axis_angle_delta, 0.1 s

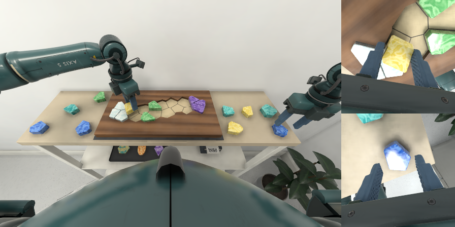R 369 -425 53, 0 0 -100, -21 -98 0, 52. L 457 157 66, 0 0 -100, -76 -66 0, 43. Base. Head 0 50. Camera 106 0 423, 64 0 -77, 0 -100 0

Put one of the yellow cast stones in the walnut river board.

right position: 0.0 0.0 -1.3
left position: 0.0 0.0 -1.1; gripper: 3.3
base: 0.0 0.0 0.0
